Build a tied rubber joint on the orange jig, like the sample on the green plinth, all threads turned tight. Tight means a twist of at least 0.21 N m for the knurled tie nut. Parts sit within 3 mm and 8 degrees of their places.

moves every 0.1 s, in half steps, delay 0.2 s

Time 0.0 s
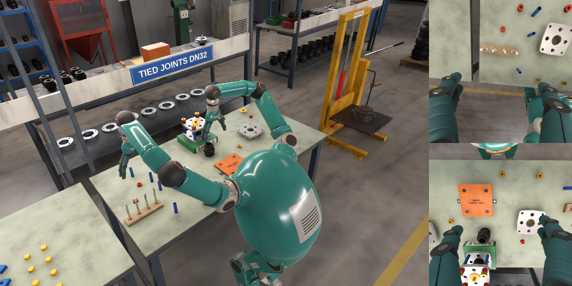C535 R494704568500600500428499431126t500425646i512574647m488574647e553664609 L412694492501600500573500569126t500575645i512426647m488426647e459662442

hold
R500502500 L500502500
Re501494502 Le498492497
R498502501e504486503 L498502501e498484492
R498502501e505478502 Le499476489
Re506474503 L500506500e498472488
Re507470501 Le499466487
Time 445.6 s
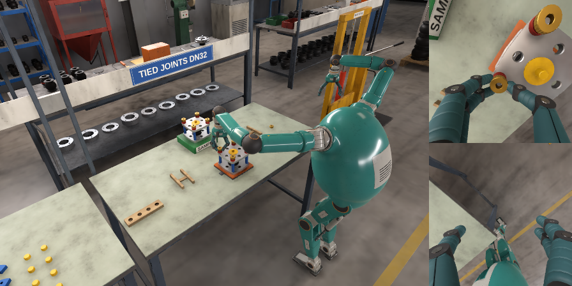C535 R690721710500600500600500498121t500430645i512568646m488568647e755664673 L500742588499600500594501466018t500517645i512480646m488485646e538692524

Li500529487m500521490
hold
hold
L503498505500508500500
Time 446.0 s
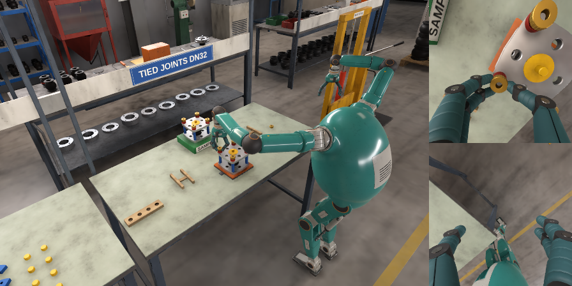C535 R690721710500600500600500498121t500430645i512568646m488568647e755664673 L500742588500600500592500461017t500517645i512480646m488485645e538692524

L503498505500516500500
L503500505500520500500
L503500505500520500500
L503500505502522499500
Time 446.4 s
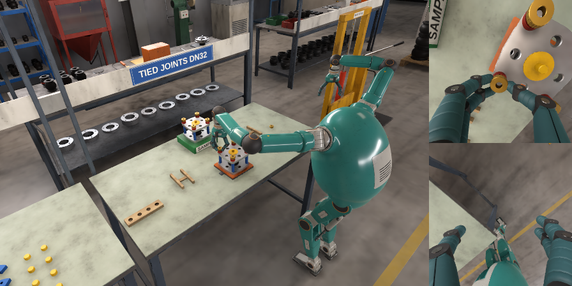C535 R690721710500600500600500498121t500430645i512568646m488568647e755664673 L500742588499600500589500455017t500517645i512480646m488485645e538692524

L503500505501522497500
L503500505499520498500
L504498507500520500500i500531485m500518491
hold
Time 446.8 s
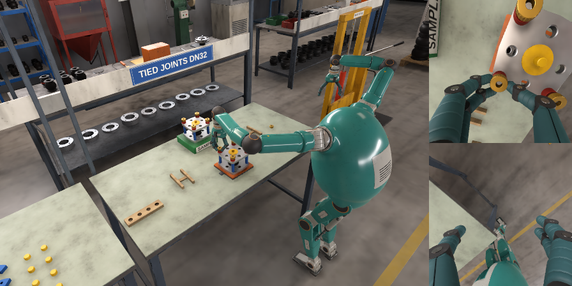C535 R690721710500600500600500498121t500430645i512568646m488568647e755664673 L500742588500600500582500443016t500517644i512479647m488487645e538692524

L507498508
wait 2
Lt500483493i500517494m500508497
Lt500501500i500501500m500501500
Lt500502500i500499500m500499500
Lt500503500i500498500m500498500
Lt500503500i500497500m500497500
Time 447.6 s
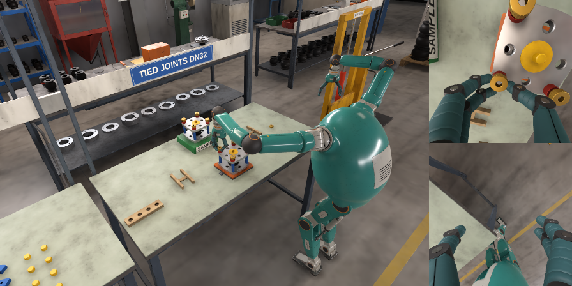C535 R690721710500600500600500498121t500430645i512568646m488568647e755664673 L500742588499600500578500438018t500517645i512478647m488487645e538692524

L506500506t500504500i500496500m500493500
Lt500505500i500498500m500491500
Li500500499m500491500
hold
